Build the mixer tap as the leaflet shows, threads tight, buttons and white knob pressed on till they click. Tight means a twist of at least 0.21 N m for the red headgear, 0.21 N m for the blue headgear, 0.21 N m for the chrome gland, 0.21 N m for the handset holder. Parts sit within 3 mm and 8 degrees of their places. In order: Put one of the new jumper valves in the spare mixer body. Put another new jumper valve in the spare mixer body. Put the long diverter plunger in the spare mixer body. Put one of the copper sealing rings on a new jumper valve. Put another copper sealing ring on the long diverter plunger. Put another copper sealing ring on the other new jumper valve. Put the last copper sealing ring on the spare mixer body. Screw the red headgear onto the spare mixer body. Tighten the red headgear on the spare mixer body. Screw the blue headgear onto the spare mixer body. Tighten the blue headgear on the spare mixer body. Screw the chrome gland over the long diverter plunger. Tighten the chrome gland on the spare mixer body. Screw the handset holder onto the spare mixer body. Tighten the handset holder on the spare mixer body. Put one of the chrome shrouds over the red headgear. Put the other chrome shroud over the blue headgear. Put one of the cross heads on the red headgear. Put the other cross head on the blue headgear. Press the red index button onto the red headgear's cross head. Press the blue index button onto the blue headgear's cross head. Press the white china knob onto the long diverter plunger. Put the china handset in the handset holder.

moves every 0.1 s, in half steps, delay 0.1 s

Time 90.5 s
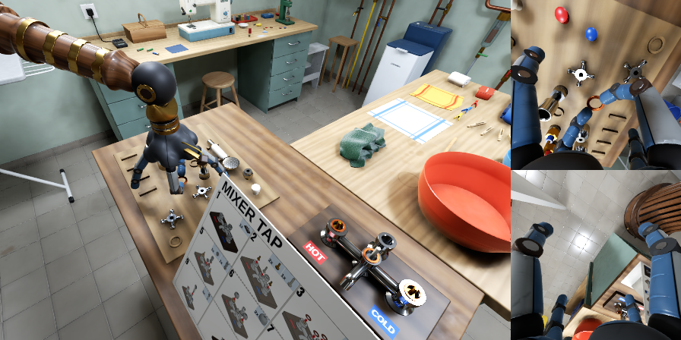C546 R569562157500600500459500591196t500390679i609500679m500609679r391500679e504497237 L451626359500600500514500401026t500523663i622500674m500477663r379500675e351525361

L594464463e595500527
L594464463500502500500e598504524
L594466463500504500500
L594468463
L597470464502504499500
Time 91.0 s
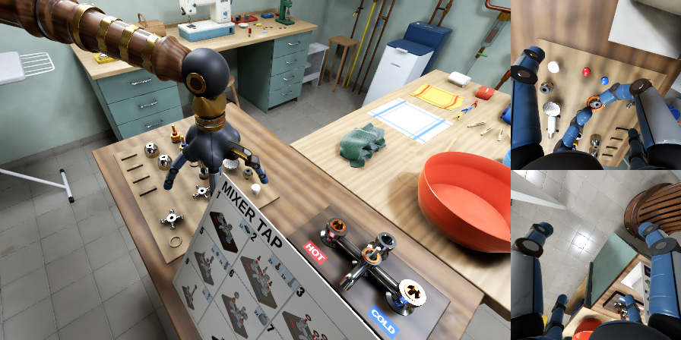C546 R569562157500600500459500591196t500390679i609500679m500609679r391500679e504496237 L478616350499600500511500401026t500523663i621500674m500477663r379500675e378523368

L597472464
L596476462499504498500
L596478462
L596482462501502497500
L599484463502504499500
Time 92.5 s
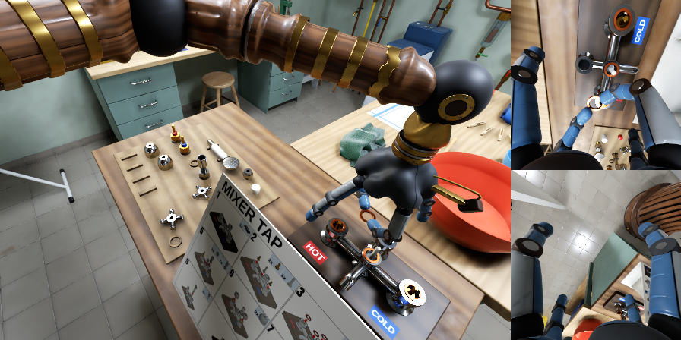C546 R569562157500600500459500591196t500390679i609500679m500609679r391500679e504496237 L562607320499600499502499400026t500523663i621500674m500477663r379500675e462524346

L549534480
L523544491502502496500
L504540500502502496500
L497528499
L497514499t500496497m501505497
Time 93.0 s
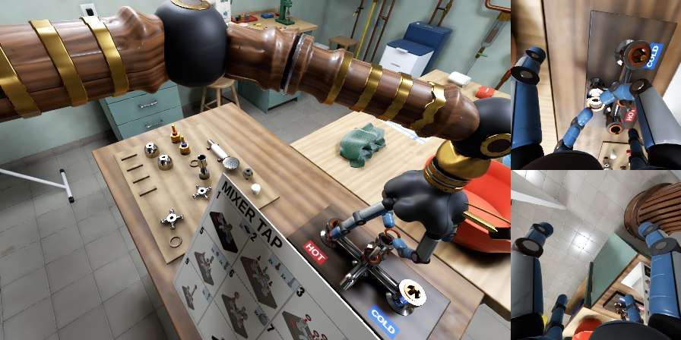C546 R569562157500600500459500591196t500390679i609500679m500609679r391500679e503496237 L574617315499600499499499400026t500523663i621500675m499477663r379500675e473530335

L497502499
hold
hold
L499504498
L499510498
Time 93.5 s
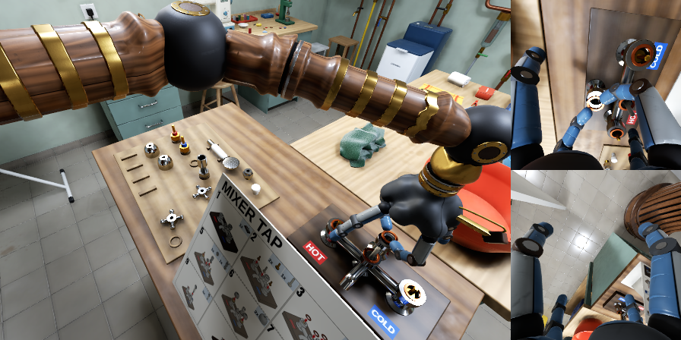C546 R569562157500600500459500591196t500390679i609500679m500609679r391500679e504496237 L574619315500600500499500400026t500523663i621500675m500477663r379500675e473531336

L498512497
L498508497
hold
hold
hold
hold
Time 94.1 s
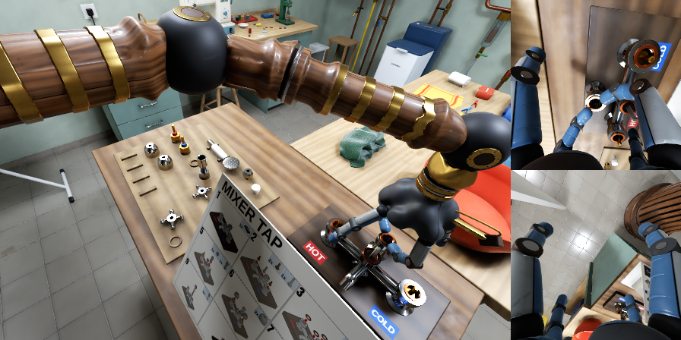C546 R569562157500600500459500591196t500390679i609500679m500609679r391500679e504496237 L574621315500600500499500400026t500523663i621500675m500477663r379500675e473532335

hold
L496500498
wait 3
L499500498t500498499m499503499
Lt500500501m500501500
Lt500501500m500499500
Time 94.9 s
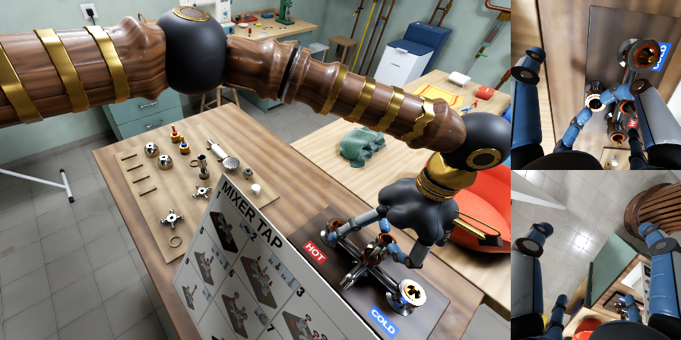C546 R569562157500600500459500591196t500390679i609500679m500609679r391500679e504496237 L574621315500600500499500400026t500523663i621500675m500477663r379500675e473532335

Lt500502500m500498500
Lt500503500m500497500
Lt500504500m500496500
Lt500505501m500494501
Lt500505501
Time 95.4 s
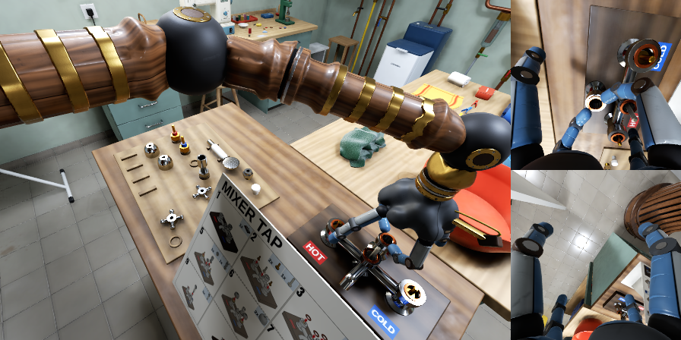C546 R569562157500600500459500591196t500390679i609500679m500609679r391500679e504496237 L574622315500600500499500400032t500526662i621500675m501475662r379500675e473532335

Li505500498r495500498
Lt500501500i514500492m499500500r486500491
L502494499t500499500i518500489m500501500r484500489
L506486503i516500489m500501500r485500489
L514476508i511500491r489500492
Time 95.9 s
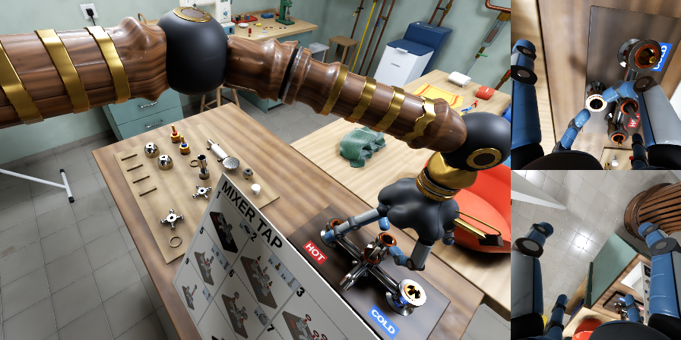C546 R569562157500600500459500591196t500390679i609500679m500609679r391500679e504496237 L575621315500600500499500400038t500529663i637500666m500471663r365500666e473532335

L523470515i506500494r493500495
L524468516i505500496r495500496
L522468513i503500497
L518472510
L513480506i505500496
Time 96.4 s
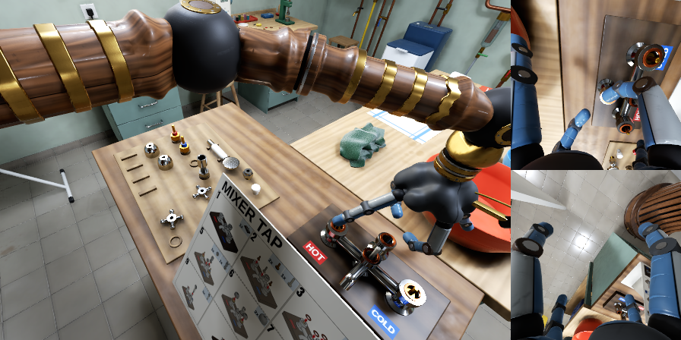C546 R569562157500600500459500591196t500390679i609500679m500609679r391500679e503496237 L581613319500600499499499400037t500529663i641500662m500472663r355500658e477529331

L506488503i503500497
hold
Li505500496
hold
hold
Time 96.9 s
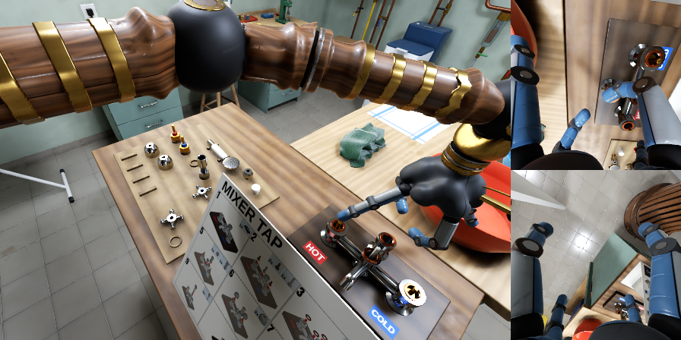C546 R569562157500600500459500591196t500390679i609500679m500609679r391500679e503496237 L583612320500600500499500400037t500529663i641500662m500472663r354500658e479528329

Lt500503503i502500498m500497503r501500501
Lt500520513i493500506m500481512r510500508
Lt500546518i482500512m500450519r522500515
Lt500566513i473500516m500431513r530500518
Lt500557502i476500512m500446503r526500513
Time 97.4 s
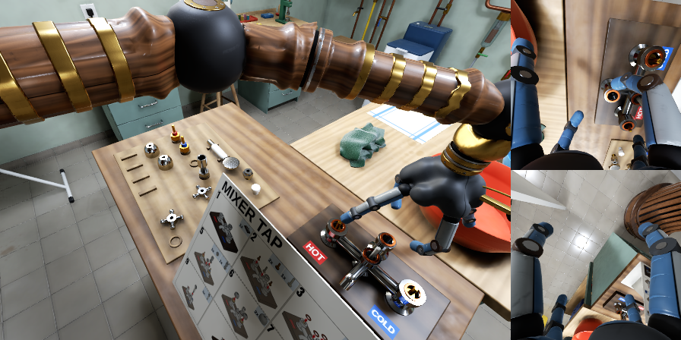C546 R569562157500600500459500591196t500390679i609500679m500609679r391500679e504496237 L583612320500600500499500400105t500563680i630500670m500438681r369500669e478528329

Lt500534497i484500507m500465496
Lt500514497
Li497500501
Lt500502499
L497492499t500488500i494500500m500504500r506500501
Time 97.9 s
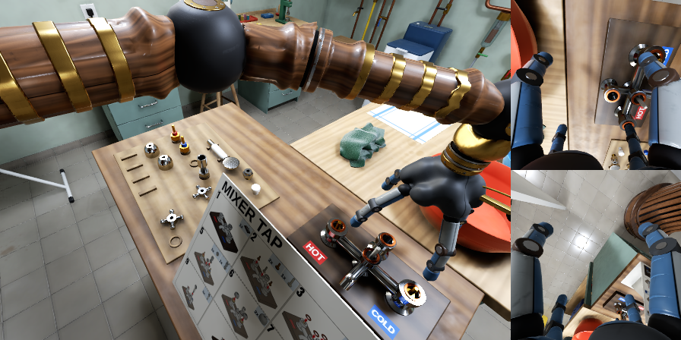C546 R569562157500600500459500591196t500390679i609500679m500609679r391500679e504496237 L583612320500600500499500400196t500610679i610500679m500391679r390500678e478528329

L497478499t500487500i489500500m500510500r511500501
L490464503500498500500t500489499i489500499m500511499r512500500
L471456515500494500500t500494499i490500499m500510499r510500499
L450460530500486500500t500496499i489500499m500510499r510500499
L428474543500472500500t500496500i488500500m500512500r511500500
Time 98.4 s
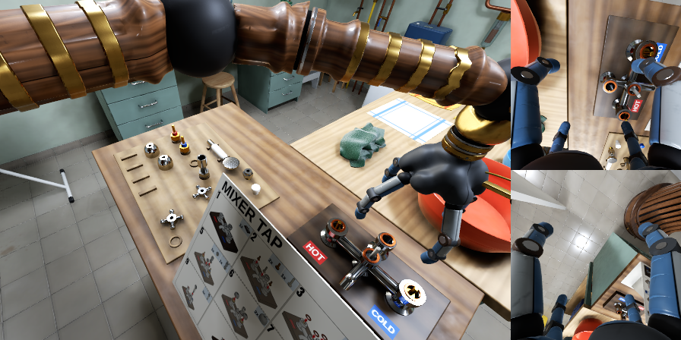C546 R569562157500600500459500591196t500390679i609500679m500609679r391500679e504496237 L579604323500600500503500400170t500595679i595500679m500405679r405500679e475524333

L417486552500462500500t500495500i487500500m500512500r512500500e428498563
L412494555498458501500t500493500i487500500m500513500r512500500
L412500555498458501500t500492500i487500500m500512500r512500500
L412502555498458501500t500491500i487500500m500512500r512500500
L412504555499458503500t500491500i487500500m500512500r512500500
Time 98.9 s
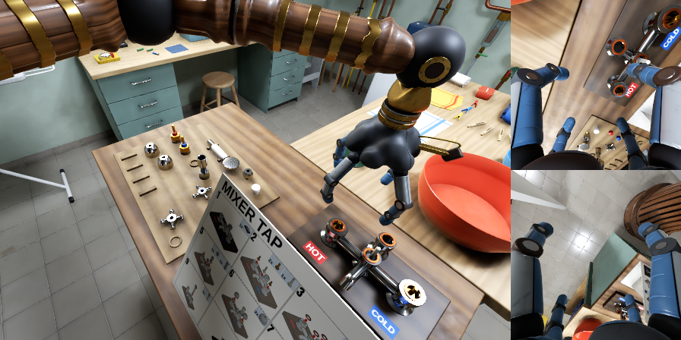C546 R569562157500600500459500591196t500390679i609500679m500609679r391500679e504496237 L555602338501600501539500408142t500585679i575500679m500424679r423500679e454521351

L413504554499460503500t500491500i488500500m500512500r512500500
L413502554498460501500t500491500i488500500m500512500r512500500
L412502555498458501500t500491500i488500500m500512500r512500500
L412502555499458503500t500488500i488500500m500512500r512500500
L412504552499460503500t500488500i488500500m500512500r512500500
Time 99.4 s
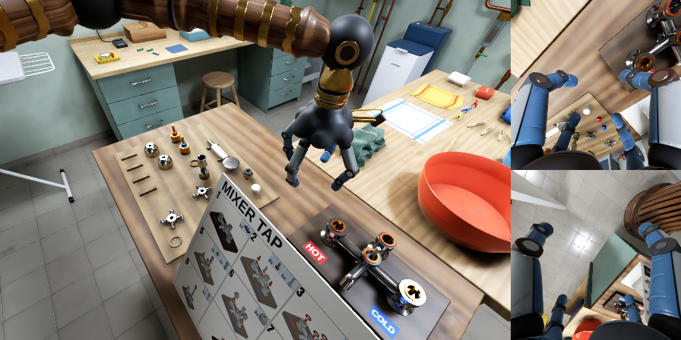C546 R569562157500600500459500591196t500390679i609500679m500609679r391500679e504496237 L531603354501600500572500431109t500570679i556500679m500442679r441500679e429520363

L412504552498460501500t500488500i488500500m500512500r512500500
L413502554500460500500t500488500i488500500m500512500r512500500
L413502554501460502500t500488500i488500500m500512500r512500500e425504512
L413502554499460503500t500488500i488500500m500512500r512500500e423508508
L413504554498458501500t500488500i495500500m500511500r511500500
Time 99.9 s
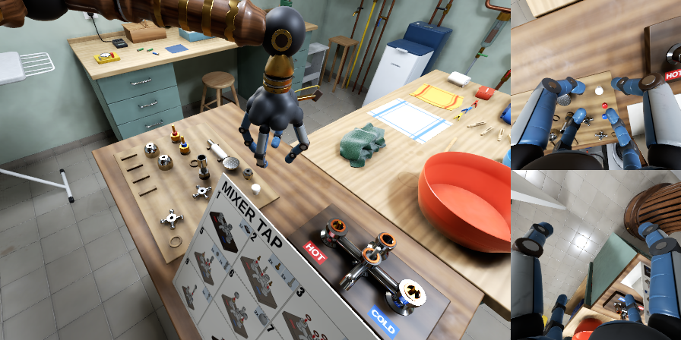C546 R569562157500600500459500591196t500390679i609500679m500609679r391500679e504496237 L507605370500600500593500464070t500550679i538500679m500460679r460500679e405519369

L413502554500458500500t500488500i495500500m500505500r506500500
L412502552501460502500t500488500m500504500r504500500
L412502552501460502500t500499500i496500499m500504499r504500499
L413502554500460500500t500498498i491500497m500509497r509500497
L412502555500460500500t500496500i499500500m499500500r501500500
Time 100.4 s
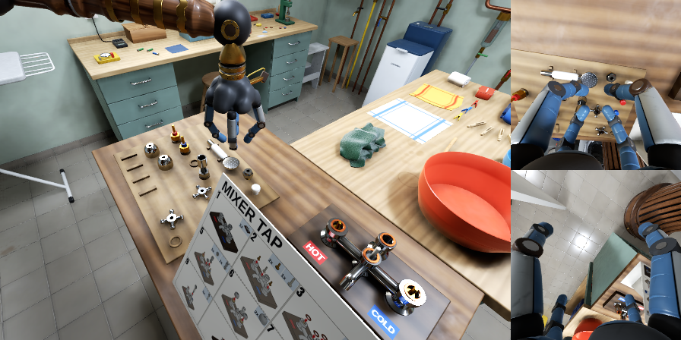C546 R569562157500600500459500591196t500390679i609500679m500609679r391500679e504496237 L482606386501600500600499504047t500536679i531500678m500469679r470500679e382518369

L412504555501458502500t500496499i498500499m500502499r502500499
L413504554501458502500t500496499i497500498m500504498r504500498
L413502554500460500500t500499501i503500501m500497501r497500501
L412502552500460500500t500499500i499500500m500501500r500501500
L412504552501460502500t500497499i497500499m500503499r503500499
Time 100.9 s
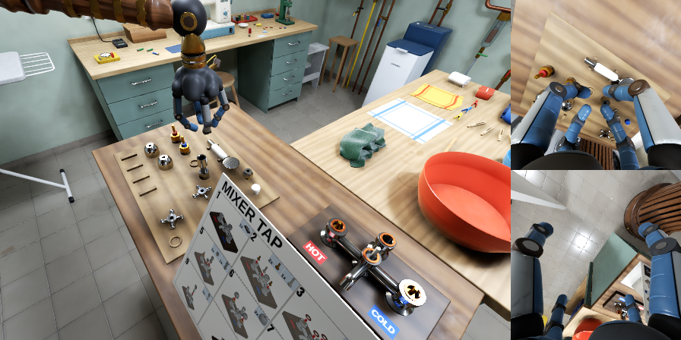C546 R569562157500600500459500591196t500390679i609500679m500609679r391500679e504496237 L458608402501600500590499543039t500531678i528500677m500472677r473500678e363518365

L413504554501460502500t500500501i503500501m500497501r497500501e457514486
L417504552500460500500e462516487
L424506545500458500500
L435508539501458502500
L447512532501460502500
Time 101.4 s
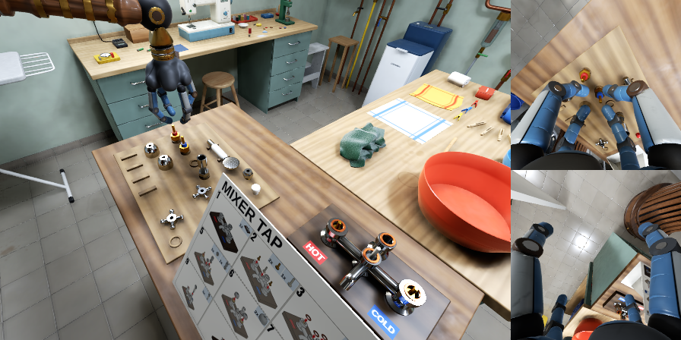C546 R569562157500600500459500591196t500390679i609500679m500609679r391500679e504496237 L435610416500600499566500575042t500531679i531500678m500469678r470500678e349520360

L464516521501468502500
L482520508
L495516499
L500506496502500499500
hold
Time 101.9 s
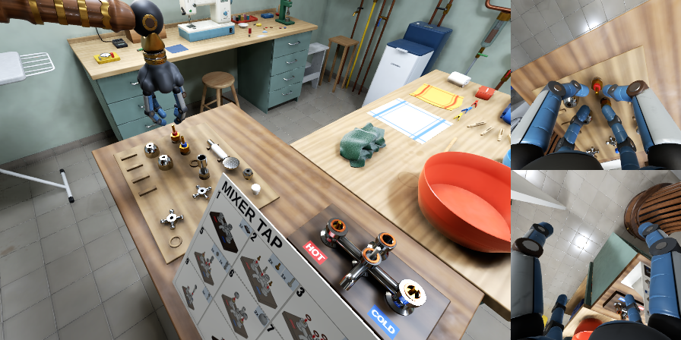C546 R569562157500600500459500591196t500390679i609500679m500609679r391500679e504496237 L429615420500600499551501586043t500531679i531500678m500469679r469500679e346522359

hold
hold
L501498497
hold
L502498499
hold
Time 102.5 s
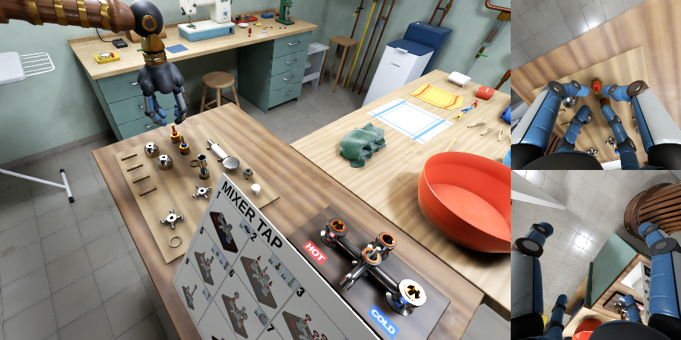C546 R569562157500600500459500591196t500390679i609500679m500609679r391500679e504496237 L429615420500600500551500586043t500531679i531500678m500469679r469500679e346522359

L501496497
L500496496
hold
L498498497
L498508497
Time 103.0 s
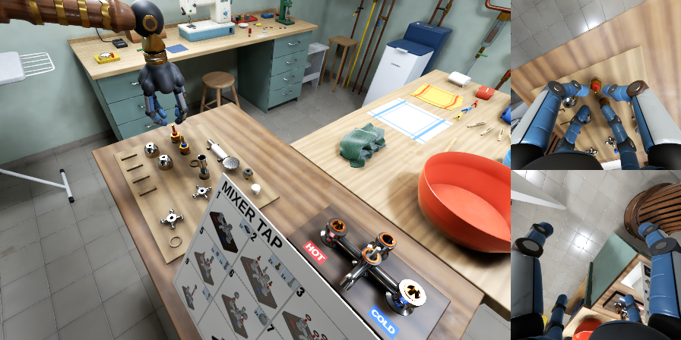C546 R569562157500600500459500591196t500390679i609500679m500609679r391500679e504496237 L429615420500600500551500586043t500531679i531500678m500469679r469500679e346522359

L498522497
L498534497
L499540498
L501544497
L500542496
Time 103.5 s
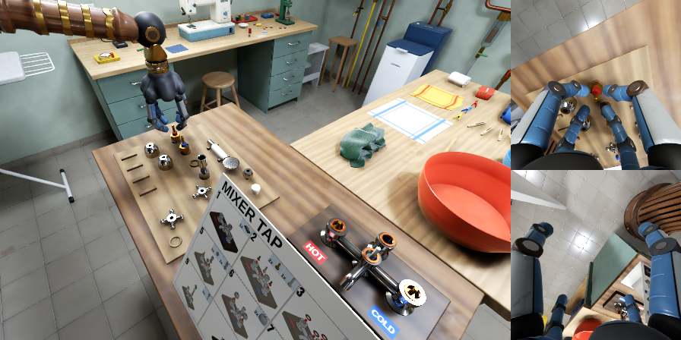C546 R569562157500600500459500591196t500390679i609500679m500609679r391500679e504496237 L429622420500600500551500586043t500531679i531500678m500469679r469500679e347526360

L498536497
L498530497
L501520497
L501512497
hold
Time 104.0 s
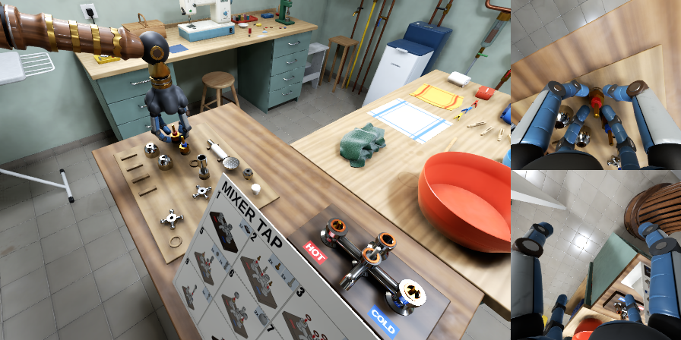C546 R569562157500600500459500591196t500390679i609500679m500609679r391500679e504496237 L429632420500600500551500586043t500531679i531500678m500469679r469500679e348532360

hold
hold
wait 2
L496498498
hold
L498496497
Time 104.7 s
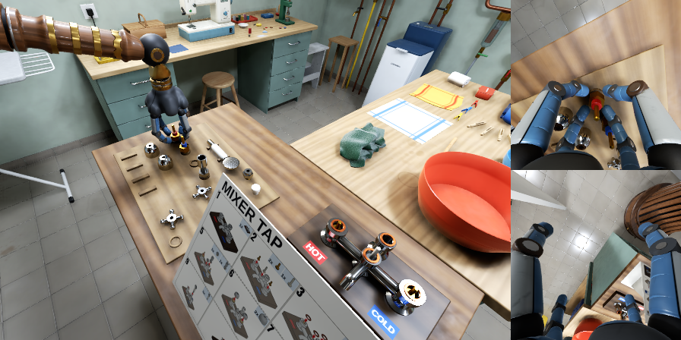C546 R569562157500600500459500591196t500390679i609500679m500609679r391500679e504496237 L429633420500600500551500586043t500531679i531500678m500469679r469500679e348532360

hold
hold
L499498498500498500500t500497499i499500500m500502500r502500500
L499498498500496500500t500494499i496500500m500504500r504500500
L499498498500500500500t500495500m500504500r505500500
Lt500496500i496500500m500505500r505500500
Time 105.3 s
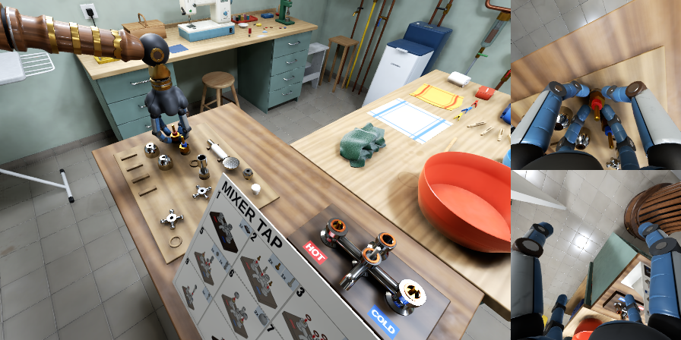C546 R569562157500600500459500591196t500390679i609500679m500609679r391500679e504496237 L429633420500600500550500587036t500527678i529500679m500471679r472500679e348532360

L500496496t500496500i496500500m500505500r505500500
L500496496500498500500t500495500i496500500m500505500r500499500
Lt500501500i496500500m500505500r499500500
L499496498500502500500t500501500i495500500m500505500
L498482497t500496498i497500498m500503498r505500498
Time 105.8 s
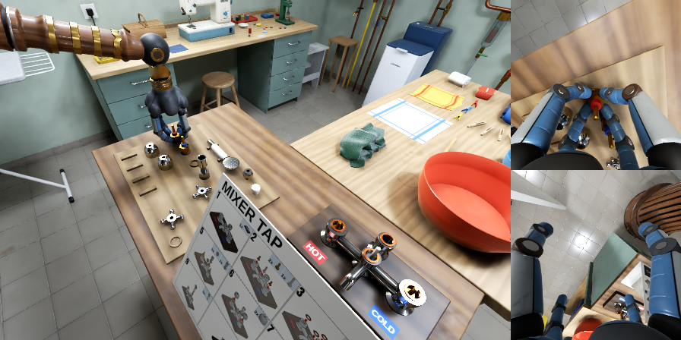C546 R569562157500600500459500591196t500390679i609500679m500609679r391500679e504496237 L429633420500600500550500587027t500524679i525500679m500477679r474500679e348532360

L500466496502498499500t500491497i491500495m500509495r512500495
L503446494502488499500t500489495i489500493m500512493r515500493
L512432488500480500500r513501494
L534432471500476500500t500490495i488500494m500513493r514501493
L555442451498476501500t500489495i487500494m501515492r516501492
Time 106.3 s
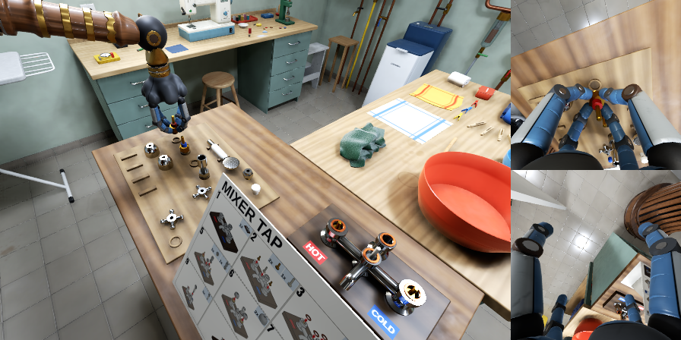C546 R569562157500600500459500591196t500390679i609500679m500609679r391500679e504496237 L431621418500600501541499591024t500522679i522500678m499479678r476499679e347526360

L571458439498476501500t500488494i485500493m501517491r518501491e537486515
L578470435500476500500i485500492
L577480434500476500500r517502491
L579484433500476500500
L579486433499476498500
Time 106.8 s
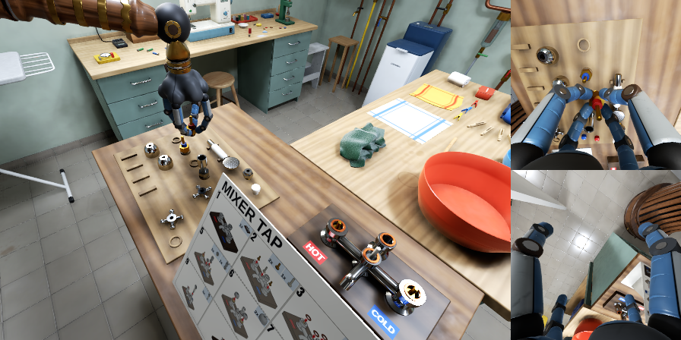C546 R569562157500600500459500591196t500390679i609500679m500609679r391500679e504496237 L452612402500600501518499598023t500522679i522500678m500479678r476499678e355520363

L579486433497476499500
L579488433498474501500
L579490433500476500500
L578490431499476498500
L578488431499476498500
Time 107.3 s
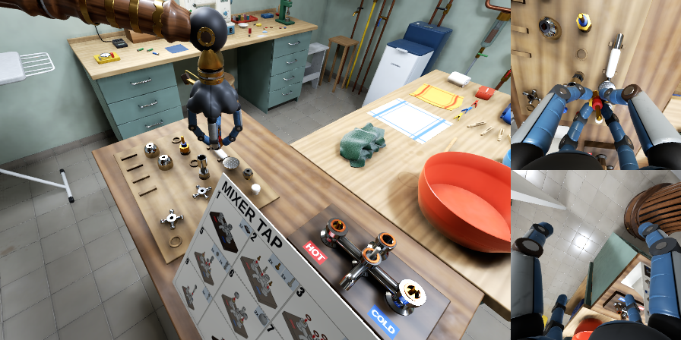C546 R569562157500600500459500591196t500390679i609500679m500609679r391500679e504496237 L472610385499600500496500600023t500522679i522500678m500479678r476499678e371518367

L579488433500476500500e575506509
L579488433500476500500t500487493i486499493m501516491e579510507
L579488433499476498500
L579486433499476498500
L578490431500476500500
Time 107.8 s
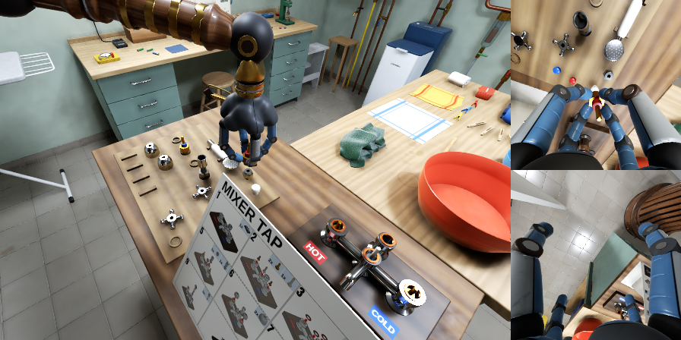C546 R569562157500600500459500591196t500390679i609500679m500609679r391500679e504496237 L494607367500600500472500596023t500522679i522500678m500479678r476499678e391518369

L579488433500476500500
L579488433499476498500
L578488431501476497500
L576488432502476499500
L579488433500476500500
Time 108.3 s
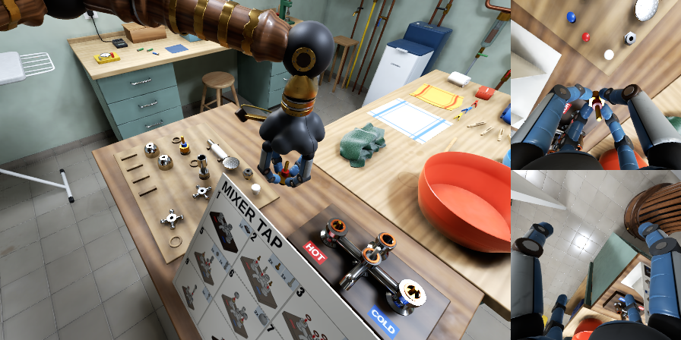C546 R569562157500600500459500591196t500390679i609500679m500609679r391500679e504496237 L519605347500600500448500586023t500522679i522500678m500479678r476499678e415517367

L579488433499476498500
L577490434499476498500
L570492438502476499500
L564496443502476499500
L553500452499478498500e563520470
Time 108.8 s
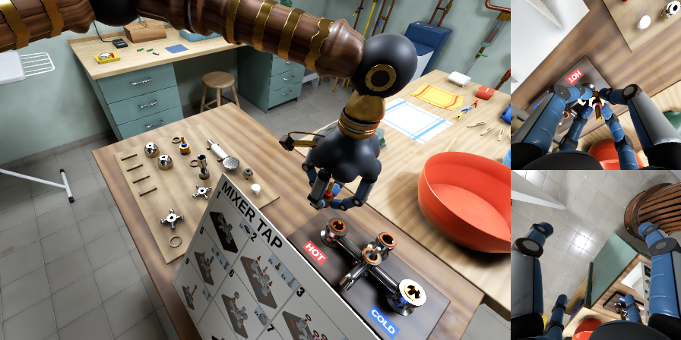C546 R569562157500600500459500591196t500390679i609500679m500609679r391500679e504496237 L540603329499600500429499571023t500522679i522500678m500479678r476499678e439517359

L539506463499480498500e544518476
L518516480501488497500e530514484
L505518492e517518493
L499510498
hold
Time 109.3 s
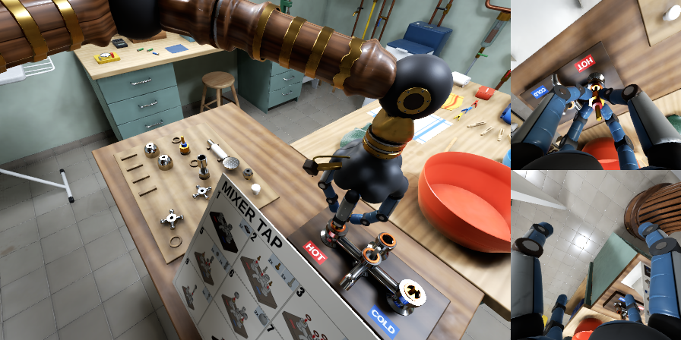C546 R569562157500600500459500591196t500390679i609500679m500609679r391500679e504496237 L548607323500600500421500562023t500522679i522500678m500479678r476499678e449520354

Li487498494m501515492r518502491
hold
L498498497
L498502497
L498506497
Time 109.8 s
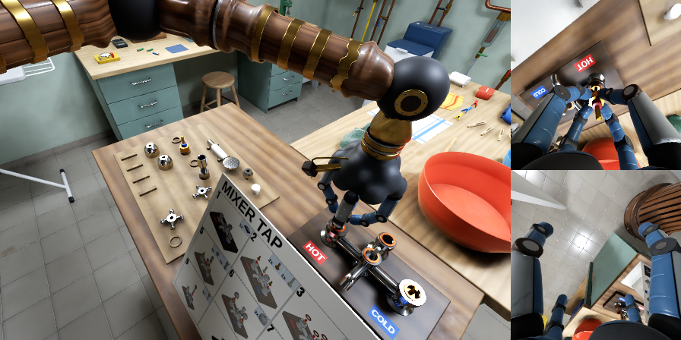C546 R569562157500600500459500591196t500390679i609500679m500609679r391500679e504496237 L548607323500600500421500562023t500522679i522499678m500479678r476499678e449520354

L498508497
L498508497
L498508497
L498508497
L498508497
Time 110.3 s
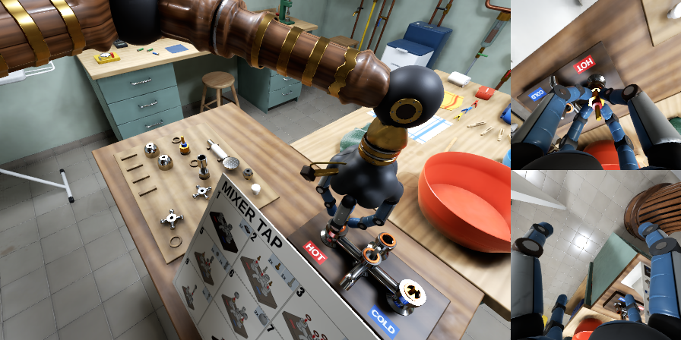C546 R569562157500600500459500591196t500390679i609500679m500609679r391500679e504496237 L548610323500600500421500562023t500522679i522499678m500479678r476499678e449522354

L501508497
L501508497t501486493i487499493
L499508498
L499508498
L498508497
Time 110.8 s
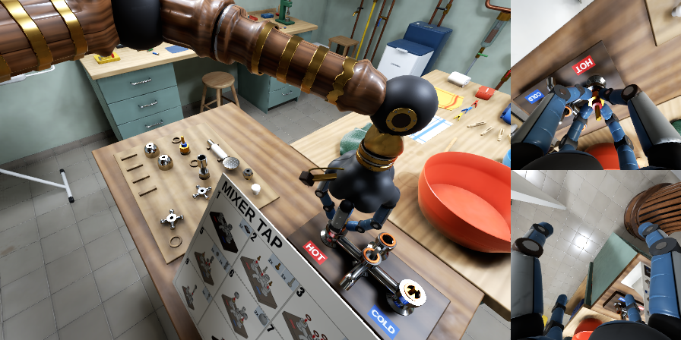C546 R569562157500600500459500591196t500390679i609500679m500609679r391500679e504496237 L548613323500600500421500562023t500521679i522499678m500479678r476499678e449524354

L498506497
L498504497
hold
hold
L498504497499516503500t501488493m501515493r516504492
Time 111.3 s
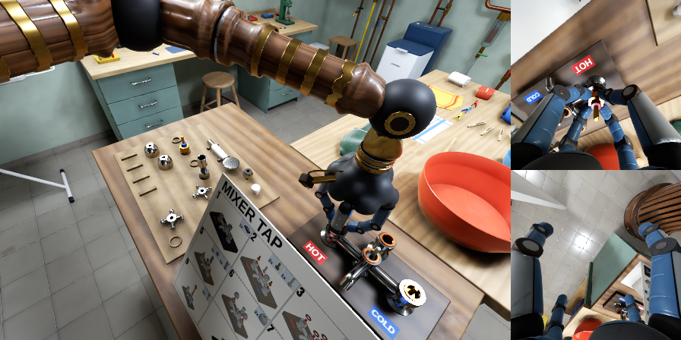C546 R569562157500600500459500591196t500390679i609500679m500609679r391500679e504496237 L548614323501600501421500562023t500521678i522499678m500478679r477498678e449524354

L498504497499536503500t501488493i488498494m501514493r515504492
L498504497498562501500t501489494i489498495m501513494
L498504497498584501500t501489494i490498495m501512494r514503493
L498504497500592500500t501490494i490499495r513503494
L497504495500594500500t501490495
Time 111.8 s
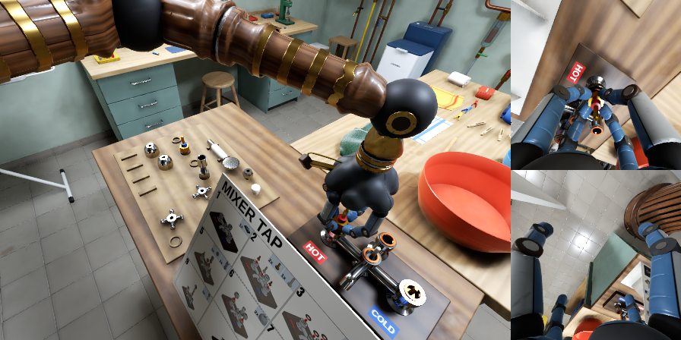C546 R569562157500600500459500591196t500390679i609500679m500609679r391500679e504496237 L548614323500600500464500593024t500521678i523498678m500478679r477498678e450524354

L497504495498594501500t501490495
L497504495499594503500
L497504495501594502500t501490494i490498495m501513493r512503494
L497504495500594500500t501490494
L497504495500594500500t501490495m502512494
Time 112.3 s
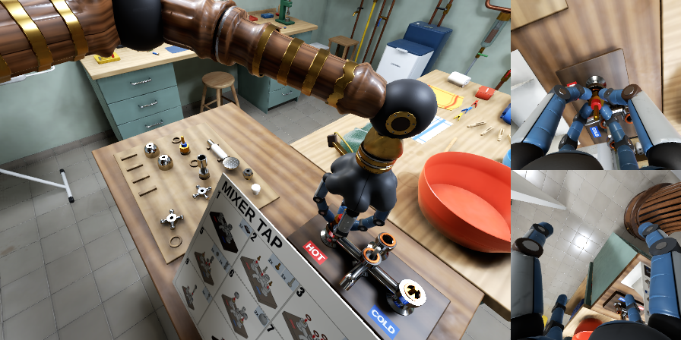C546 R569562157500600500459500591196t500390679i609500679m500609679r391500679e504496237 L548614323500600500551499586024t500521678i523499678m500478678r477499678e450524354

L497504495501594502500t501490495
L497504495499594503500t501490495r512502495e510514494
L497504495499594503500
L497504495500594500500
L496504493500594500500
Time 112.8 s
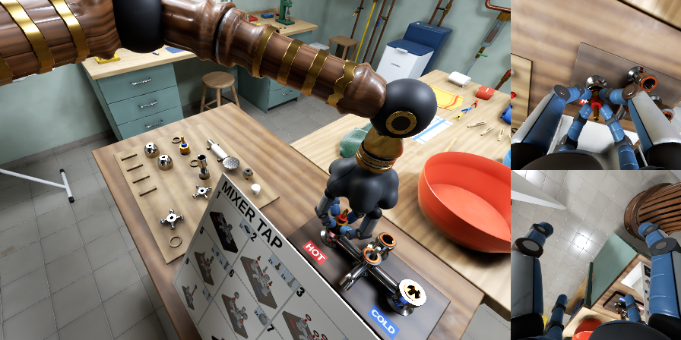C546 R569562157500600500459500591196t500390679i609500679m500609679r391500679e504496237 L548614323500600500599500513024t500521678i523499678m500478678r477499678e450525354

L496504493501594502500
L497504495501594502500
L497504495500594500500
L494504494500594500500
L495504496501594502500
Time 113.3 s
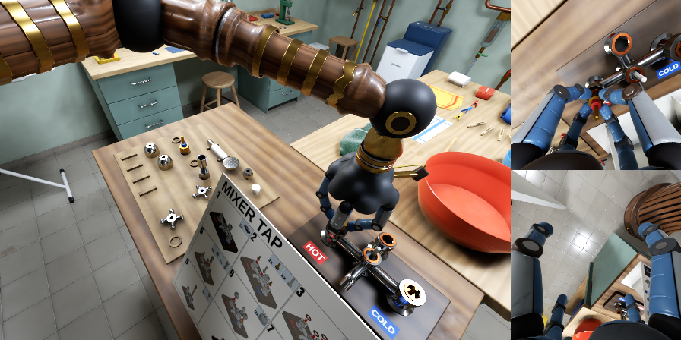C546 R569562157500600500459500591196t500390679i609500679m500609679r391500679e504496237 L548614323501600500572500430024t500521678i523499678m500478678r477499678e449525354

L495504496501594502500
L495504496500594500500
L495504496500594500500
L495504496501594502500t501490495i489498494m500511494r510503495
L495504496501594502500e509516495
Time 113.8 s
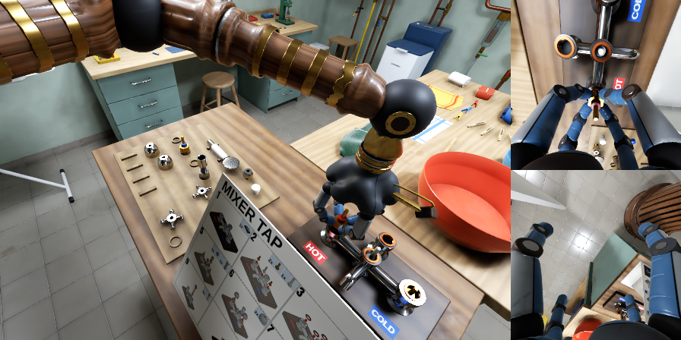C546 R569562157500600500459500591196t500390679i609500679m500609679r391500679e504496237 L548615323500600500489500401024t500521678i523499678m501478679r477498678e450524354

L495504496500592500500
L495504496500592500500
L496504498500594500500t501491496m501513494
L496504498500594500500t501491496
L496504498500594500500
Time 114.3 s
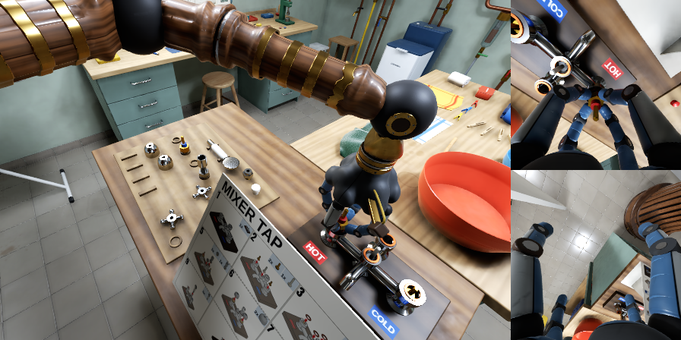C546 R569562157500600500459500591196t500390679i609500679m500609679r391500679e503497237 L548615323500600500416500446024t500521678i523498678m500477678r477498677e450525354

L496504498500594500500t501491495i489499495
L496504498500594500500
L496504498500572500500
L496504498500534500500
hold
